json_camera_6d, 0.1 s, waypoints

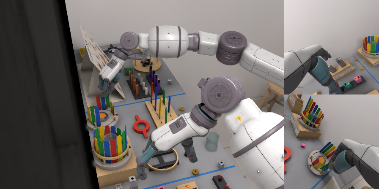R -159 -9 1412, -21 78 58, -63 35 -70, 0, tips 22 51 152, 25 67 154, 9 56 78. L 68 182 823, 1 79 61, 96 -17 21, 119, tips 22 14 152, 30 -130 154, 6 -130 154. Base. Camera 975, -1 -79 -61
{"right": {"position": [-0.159, -0.009, 1.412], "rotation": [0.748, 0.515, -0.420, -0.629, 0.346, -0.696], "gripper": 0.000, "thumb": [0.022, 0.051, 0.152], "index": [0.025, 0.067, 0.154], "middle": [0.009, 0.056, 0.078]}, "left": {"position": [0.068, 0.182, 0.823], "rotation": [-0.274, -0.583, 0.765, 0.962, -0.171, 0.214], "gripper": 0.119, "thumb": [0.022, 0.014, 0.152], "index": [0.030, -0.130, 0.154], "middle": [0.006, -0.130, 0.154]}, "base": [0.000, 0.000, 0.000]}

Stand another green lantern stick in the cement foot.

{"right": {"position": [-0.159, 0.006, 1.425], "rotation": [0.748, 0.514, -0.420, -0.629, 0.346, -0.696], "gripper": 0.000, "thumb": [0.023, 0.061, 0.149], "index": [0.027, 0.058, 0.150], "middle": [0.009, 0.056, 0.078]}, "left": {"position": [0.068, 0.182, 0.823], "rotation": [-0.274, -0.583, 0.765, 0.962, -0.171, 0.214], "gripper": 0.119, "thumb": [0.022, 0.014, 0.152], "index": [0.030, -0.130, 0.154], "middle": [0.006, -0.130, 0.154]}, "base": [0.000, 0.000, 0.000]}
